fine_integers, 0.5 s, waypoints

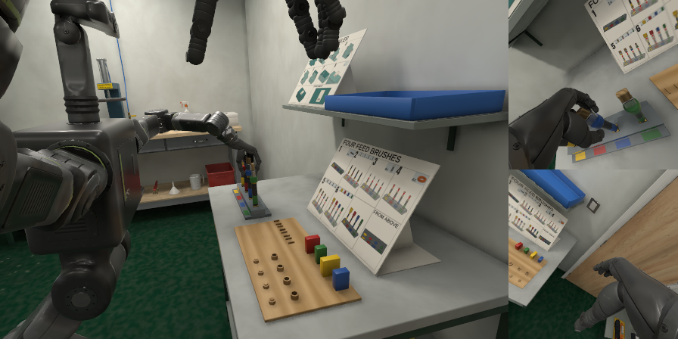R 323 -423 498, 0 0 -100, 100 -1 0, 96, tips 15 -12 123, 21 106 124, 4 106 125, -13 107 122, -28 104 102. L 443 341 150, 0 -1 -100, -99 -15 0, 34, tips 15 -22 125, 24 -71 126, 6 -71 126, -10 -40 66, -22 -39 59. Base. Camera 255 -701 462, 19 94 -28, 97 -22 -7
32322,-42255,49819,22284,22097,1,9600,1496,-1205,12306,2111,10566,12423,396,10634,12532,-1254,10669,12162,-2814,10437,10222,44275,34050,15004,23818,-20441,83,3391,1532,-2211,12505,2404,-7095,12556,636,-7110,12585,-979,-4018,6572,-2162,-3925,5904,0,0,0

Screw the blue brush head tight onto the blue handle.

32421,-42326,49766,22295,22108,2,9600,1492,-1200,12307,2113,10562,12425,393,10631,12533,-1256,10666,12164,-2816,10434,10224,44406,34082,15023,31031,-4822,5,3433,1529,-2181,12500,2403,-7092,12555,635,-7116,12581,-982,-4025,6586,-2140,-3955,5900,0,-1,-1
